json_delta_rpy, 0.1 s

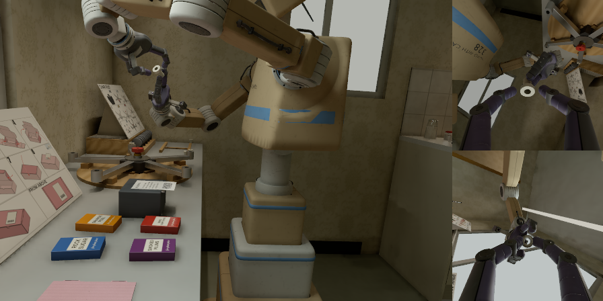R 386 61 1160, -10 82 56, -16 -57 80, 11, tips 0 -13 146, 0 14 146. L 398 90 1179, -35 -86 -36, 88 -18 -44, 35, tips 0 26 146, 0 -26 146. Base. Camera 254 980 1125, -8 -98 -19, -100 7 6

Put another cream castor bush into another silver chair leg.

{"right": {"grip": 0.00}}
